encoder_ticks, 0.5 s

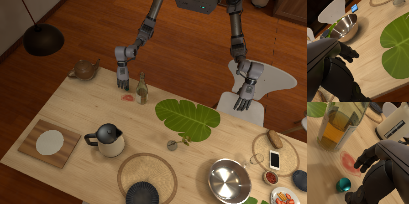R joints 29 11 81 25 -77 -24, 624 -307 73, 0 0 -100, 92 40 -1, 52, tips 15 14 124, 23 80 126, 5 80 125, -14 80 122, -35 81 110. L joints 28 26 95 26 -85 2, 593 425 176, 0 0 -100, -100 0 0, 96, tips 15 12 123, 26 -105 124, 5 -106 125, -16 -106 122, -40 -102 103. Torso joints 384. Base. Camera 1381 38 1250, -49 -9 -87, -28 96 6
2380,2169,2968,2331,1177,1772,52,15,14,124,23,80,126,5,80,125,-14,80,122,-35,81,110,2365,2346,3127,2343,1079,2072,96,15,12,123,26,-105,124,5,-106,125,-16,-106,122,-40,-102,103,384,0,0,2048

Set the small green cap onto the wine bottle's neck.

2375,2166,2944,2340,1203,1753,48,15,16,124,24,79,126,5,79,125,-14,77,122,-35,78,110,2364,2347,3128,2344,1079,2073,96,15,12,123,26,-105,124,5,-106,125,-16,-106,122,-40,-102,103,384,0,0,2048
